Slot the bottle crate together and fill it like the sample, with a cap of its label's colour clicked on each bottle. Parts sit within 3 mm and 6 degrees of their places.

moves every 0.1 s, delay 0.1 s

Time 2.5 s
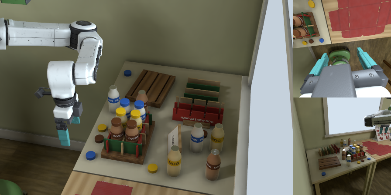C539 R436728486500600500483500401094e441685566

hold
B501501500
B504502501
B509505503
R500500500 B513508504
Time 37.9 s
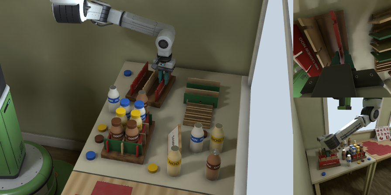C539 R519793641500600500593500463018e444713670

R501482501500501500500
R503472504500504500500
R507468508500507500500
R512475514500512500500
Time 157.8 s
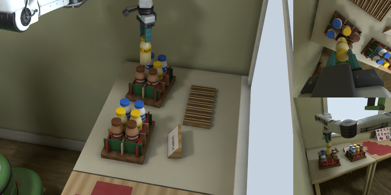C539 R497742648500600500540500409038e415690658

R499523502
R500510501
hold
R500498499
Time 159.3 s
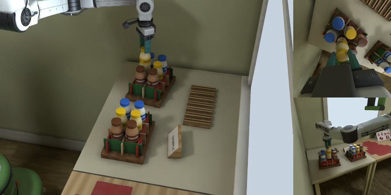C539 R497755649500600500541500409038e414696657

R500526500500500500500e500511496
R500528500e501510495
R500528500e501511495
R500521500
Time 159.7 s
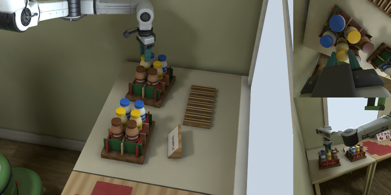C539 R497767649500600500541499409038e415701655

R500512499
R500504500
hold
hold
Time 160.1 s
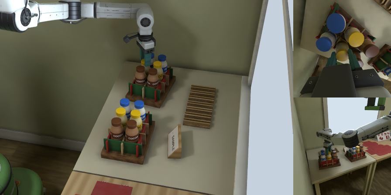C539 R497771649500600500541500409038e415703654

hold
R500500500500500500514
hold
hold
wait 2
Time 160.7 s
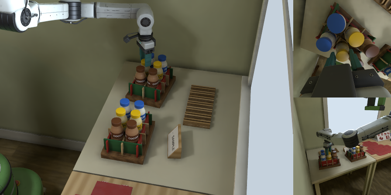C539 R497771650500600500541499409052e415703654

hold
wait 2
R499492500
R499482499500500500540
R500469499500500500540
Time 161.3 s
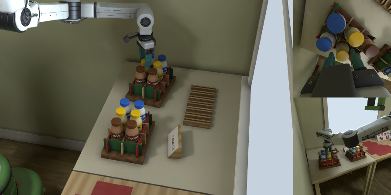C539 R497768649500600500541500409052e414702655

R498461498500500500540
R492459494500500500538e493481510
R485464486e488484510
R476472478
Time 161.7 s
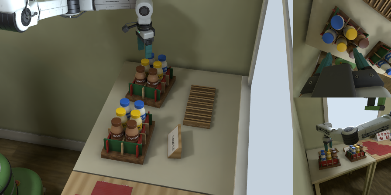C539 R495753648500600500541500409078e411695659

R469479472
R467483470
R469485471
R475489477
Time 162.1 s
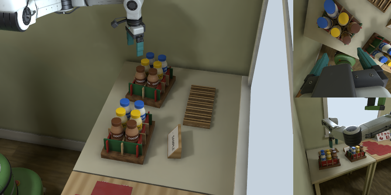C539 R482744636501600500541500409094e403695661

R483493485e492498503
R492497492
hold
hold
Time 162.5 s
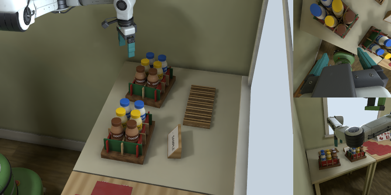C539 R476741631500600500541500409094e400695662

hold
hold
hold
hold
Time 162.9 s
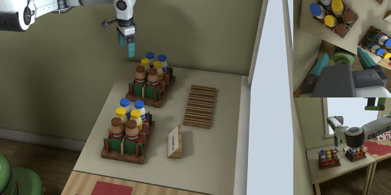C539 R476742631500600500541500409094e400695662

hold
hold
hold
hold
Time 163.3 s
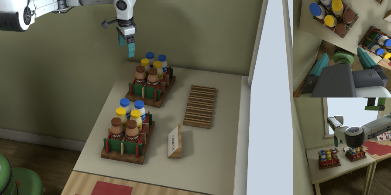C539 R476742631500600500541500409094e400695662

done
